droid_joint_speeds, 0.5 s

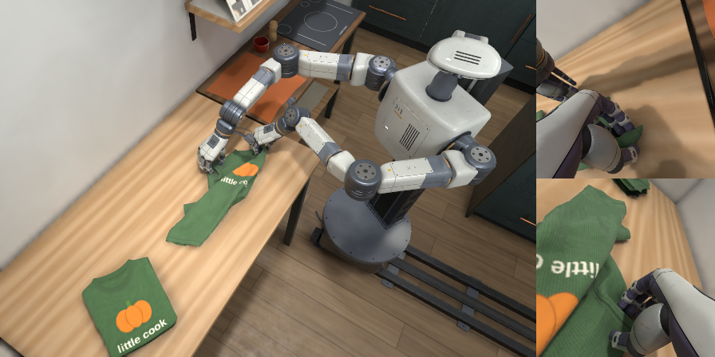R joints 81 47 -84 76 -106 52 -163, 698 -274 817, 0 0 -100, 96 28 0, 28, tips 15 20 125, 21 64 126, 4 63 125, -12 61 122, -28 64 109. L joints 85 -17 -94 72 53 -67 65, 495 -280 816, 1 -1 -100, -84 54 -1, 20, tips 15 -29 124, 21 -62 126, 4 -66 125, -13 -59 122, -28 -65 109. Torso joints 562. Base. Camera 975 471 1917, -32 -46 -83, -87 48 7

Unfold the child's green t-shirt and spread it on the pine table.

[0.00, 0.00, 0.00, 0.00, 0.00, 0.00, 0.00, 0.94, 0.000, 0.000, 0.000, 0.000, -0.018, 0.001, 0.000, -0.016, 0.000, 0.000, -0.019, -0.001, 0.000, -0.016, 0.000, 0.00, 0.00, 0.00, 0.00, 0.00, 0.00, 0.00, 1.00, 0.000, -0.014, 0.000, 0.000, 0.019, 0.000, 0.000, 0.012, 0.001, 0.002, 0.017, 0.002, -0.001, 0.019, 0.000, 0.000, 0.000, 0.000, 0.000]
